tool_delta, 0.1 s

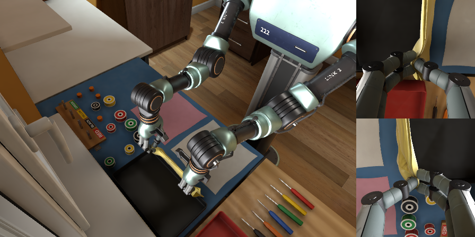R -48 723 464, 5 100 -5, -73 0 -68, 0, tips 0 -6 142, 12 8 145, -12 8 144. L 83 723 322, -4 100 5, 73 0 68, 0, tips 0 6 142, 12 -6 145, -12 -6 144. Base. Camera 837, 4 77 63, 100 -5 0

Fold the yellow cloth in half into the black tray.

R500498499500500500500t500522486i500482490m500482491 L500502499500500500500t500478486i500519490m500517490 B500500500
